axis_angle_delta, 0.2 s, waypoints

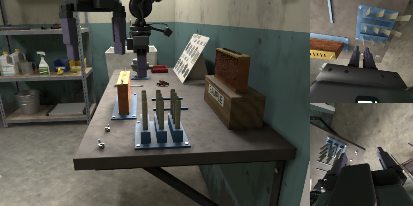R 463 2 315, 0 0 -100, 0 -100 0, 94. L 276 271 201, 0 0 -100, 75 -67 0, 16. Base. Camera 903 -254 374, -69 64 -33, 68 73 -2

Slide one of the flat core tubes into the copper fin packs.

right position: 0.0 0.0 0.0
left position: 0.6 -0.2 0.0; rotation: 0.02 0.00 1.00 2.1
base: 0.0 0.0 0.0
